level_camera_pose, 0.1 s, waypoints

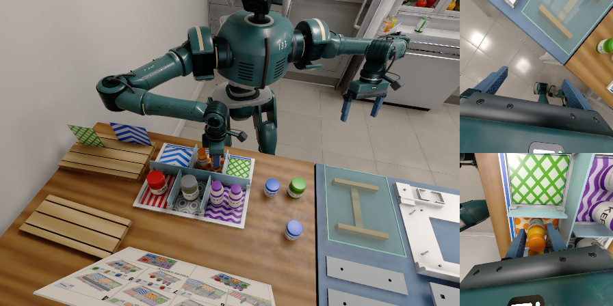R -27 652 490, -1 100 -1, 7 -1 -100, 43. L 469 526 595, 7 95 -29, -97 0 -23, 110. Base. Camera 710, 3 78 62, 100 -3 0
R493663373499600499507499400043 L617631399507595471403500477110 B500500500

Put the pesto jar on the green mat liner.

R494647372499600499507499400043 L617631399507596472403500477110
